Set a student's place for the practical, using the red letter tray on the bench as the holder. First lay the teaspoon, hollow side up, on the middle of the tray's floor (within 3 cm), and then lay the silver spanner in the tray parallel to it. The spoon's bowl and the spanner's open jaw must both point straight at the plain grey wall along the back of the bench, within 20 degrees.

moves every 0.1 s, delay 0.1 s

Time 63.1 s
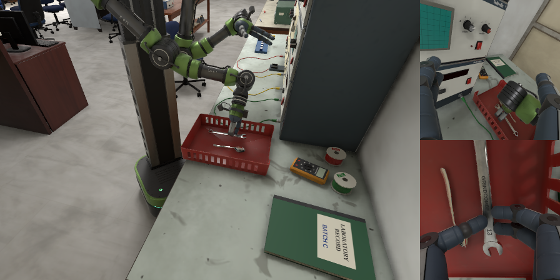C541 R525662446491599494533509594005t500488629i512510631m488511629e454585483 L550576502547518413418472450126t500575645i512426647m488426647e462610549

R498513500
R498511500
R499508500
hold
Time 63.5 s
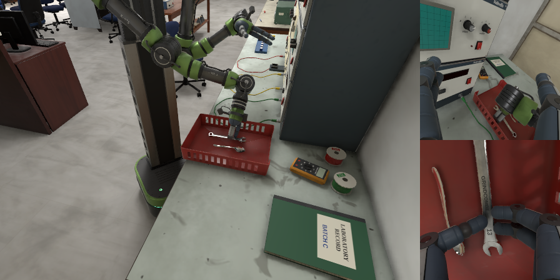C541 R524667445491599494533509594005t500488630i512510630m488511629e456583483 L550576502547518413418472450126t500575645i512426647m488426647e462610549

hold
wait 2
R498500501t500503498i500497498m500499499
Rt500501500i500499500m500499500
Rt500498500i500502500m500502500
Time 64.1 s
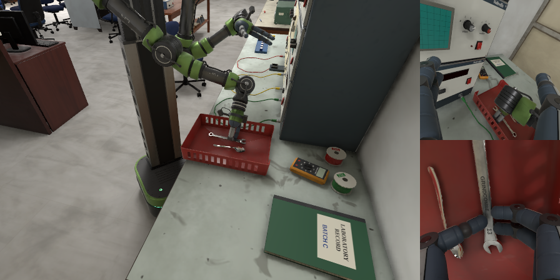C541 R525667445491599494533509594005t500488630i512510630m488511629e457582483 L550576502547518413418472450126t500575645i512426647m488426647e462610549

Rt500497500i500503500m500503500
Rt500495500i500505500m500505500
Rt500494500i500507500m500505501
hold
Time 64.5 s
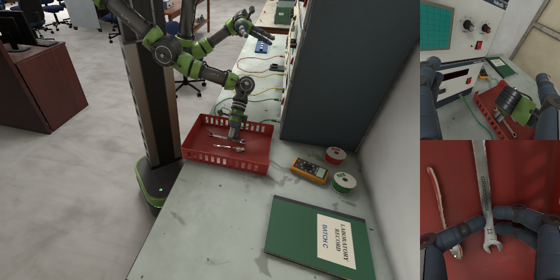C541 R525668446491599494533509594012t500485630i512513630m488514629e457582483 L550576502547518413418472450126t500575645i512426647m488426647e462610549

hold
hold
hold
R499497500
R499493500
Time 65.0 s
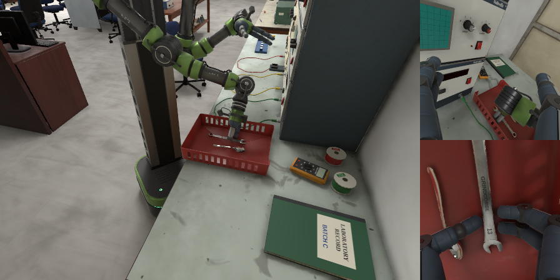C541 R525668446491599494533509594019t500481630i512518630m488517630e457582483 L550576502547518413418472450126t500575645i512426647m488426647e462610549

R498486500m500501501
R498478498500500499500
R494471490500501496500
R489466477501501493500
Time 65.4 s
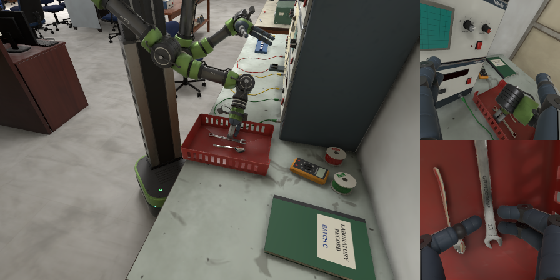C541 R525663445491599494533509594019t500481630i512518630m488517631e453586483 L550576502547518413418472450126t500575645i512426647m488426647e462610549

R482467465501502488500
R477469456501502485500
R476473461500502483500
R479473475499501483500
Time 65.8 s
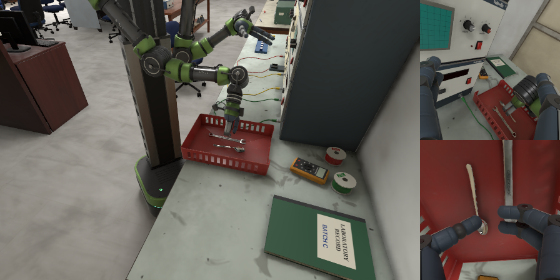C541 R519651432507600495536502593019t500481630i512518630m488517631e439596479 L550576501547518413418472450126t500575645i512426647m488426647e462610549

R484471499497500485500
R489467522496499488500
R494466539496498491500
R497467548496498494500
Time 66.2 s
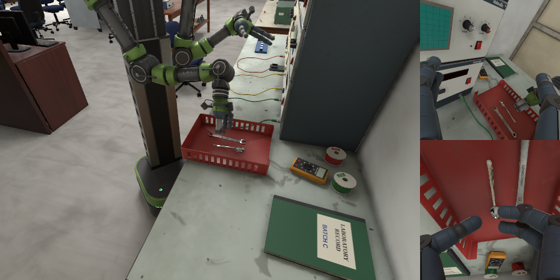C541 R515642433522597493536499593019t500481630i512518630m488517631e428603484 L550576501547518413418472450126t500575645i512426647m488426647e463610549

R499472545497498496500
R499480536
R500487523
hold
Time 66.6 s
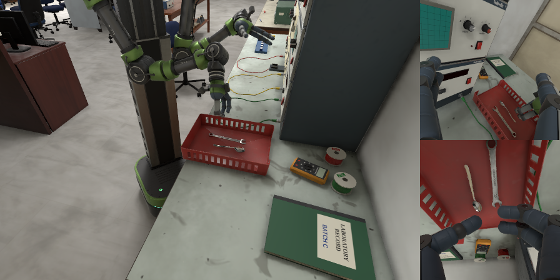C541 R515633447526596490534501594019t500481630i512518630m488517631e426605489 L550576502547518413418472450126t500575645i512426647m488426647e463610549

R499497504
hold
hold
hold
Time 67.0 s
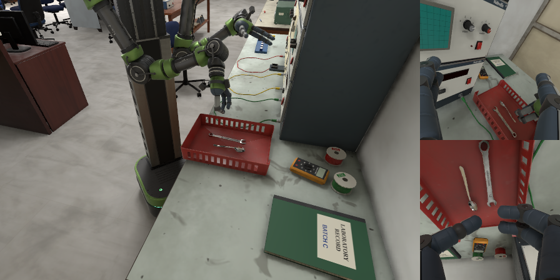C541 R515632449526596490534501594019t500481630i512518630m488517631e426605489 L550576501547518413418472450126t500575645i512426647m488426647e463610549

hold
hold
hold
hold
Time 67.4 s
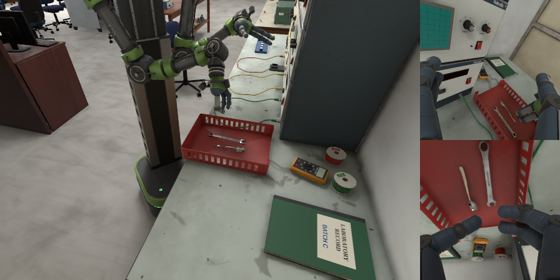C541 R515632449526596490534501594019t500481630i512518630m488517631e426605489 L550576502547518413418472450126t500575645i512426647m488426647e463610549

hold
hold
hold
hold
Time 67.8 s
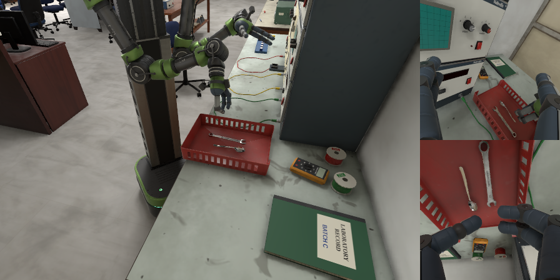C541 R515633449526596490534501594019t500481630i512518630m488517631e426605489 L550576502547518413418472450126t500575645i512426647m488426647e463610549

done
